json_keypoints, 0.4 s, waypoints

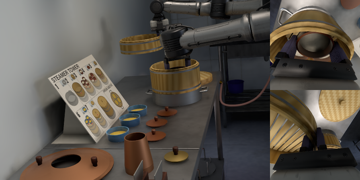R 674 -418 253, 0 0 -100, -93 -36 0, 13. L 508 -115 157, 0 0 -100, 82 58 0, 86. Base. Camera 26 1503 557, 39 -88 -27, -92 -36 -13
{"right": {"points": [674.3, -417.9, 373.0, 689.5, -411.9, 253.0, 658.7, -423.8, 253.0]}, "left": {"points": [507.5, -115.5, 276.6, 551.3, -84.7, 156.8, 464.6, -145.8, 156.4]}, "base": [0.0, 0.0, 0.000]}

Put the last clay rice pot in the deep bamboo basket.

{"right": {"points": [674.2, -418.5, 374.9, 684.4, -414.5, 255.0, 665.8, -421.7, 254.8]}, "left": {"points": [507.1, -115.6, 244.0, 554.2, -82.5, 124.2, 461.0, -148.2, 123.8]}, "base": [0.0, -0.1, 0.000]}
